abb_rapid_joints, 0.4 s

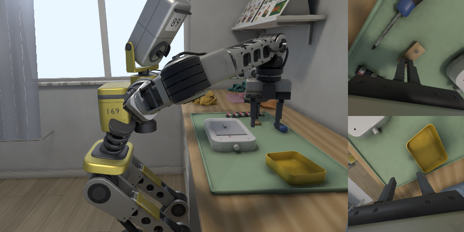R joints 135 61 -115 103 113 -101 -35, 398 -311 163, -1 0 -100, 96 -28 -1, 52. L joints 93 33 -87 73 91 -95 -20, 542 196 35, 0 0 -100, -87 -49 0, 8. Torso joints 233. Base. Camera 136 -999 383, 1 96 -27, 100 -2 -2
T_ROB_R: MoveAbsJ [134.5,61.4,-114.6,102.7,113.5,-100.7,-34.8], vmax, fine, tool0;
T_ROB_R: g_MoveTo 52.3;
T_ROB_L: MoveAbsJ [92.8,32.8,-87.4,73.2,91.0,-94.7,-20.1], vmax, fine, tool0;
T_ROB_L: g_MoveTo 7.9;
Set_torso [232.5];
Set_base [0.0,0.0,0.0];

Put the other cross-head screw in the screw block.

T_ROB_R: MoveAbsJ [134.3,60.8,-114.3,103.5,113.8,-100.3,-33.6], vmax, fine, tool0;
T_ROB_L: MoveAbsJ [92.6,32.9,-87.4,73.2,90.9,-94.5,-20.1], vmax, fine, tool0;
T_ROB_L: g_MoveTo 0.0;
Set_base [-0.2,0.0,0.0];
